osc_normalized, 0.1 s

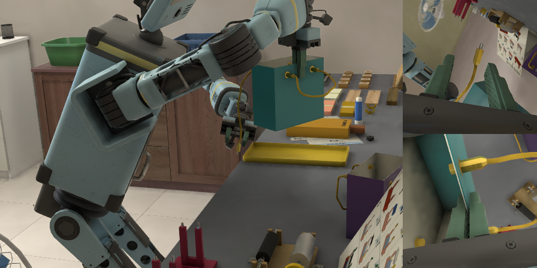R 514 -95 376, 1 0 -100, 64 -77 0, 3. L 333 88 133, -8 -99 -11, 97 -6 -22, 40. Base. Camera 388 -1720 714, -8 95 -29, 100 7 -5

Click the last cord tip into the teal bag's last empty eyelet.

[0.000, 0.000, 0.000, 0.000, 0.000, 0.000, 1.00, 0.024, -0.043, 0.006, -0.004, -0.027, 0.000, 0.48, 0.000, 0.000, 0.000]
